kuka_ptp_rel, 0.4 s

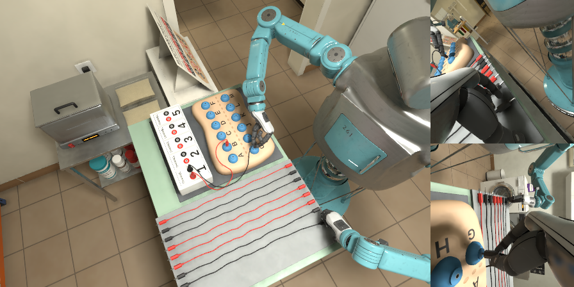R joints 73 87 -84 132 110 -30 -92, 390 -226 961, 58 19 -79, -25 97 5, 0, tips 15 37 124, 16 57 126, 6 45 62. L joints 34 48 -37 118 86 -83 -55, 348 173 878, 0 1 -100, 23 97 1, 46, tips 15 -4 124, 15 -86 122, 6 -44 74. Torso joints 304. Base. Camera 757 87 1896, -22 -39 -89, -83 56 -3

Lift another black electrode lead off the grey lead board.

R: PTP_REL {A1 -1.77, A2 -0.63, A3 -0.92, A4 -1.43, A5 0.74, A6 1.49, A7 -2.98}
R: SET_index({index_x 1.0, index_y -1.1, index_z -1.0})
L: PTP_REL {A1 0.52, A2 -2.77, A3 -2.59, A4 -1.41, A5 -0.70, A6 -1.00, A7 -3.31}
L: GRIP(23.0)
L: SET_thumb({thumb_x 1.2, thumb_y -15.5, thumb_z -15.2})
L: SET_index({index_x 1.9, index_y 13.6, index_z -5.5})
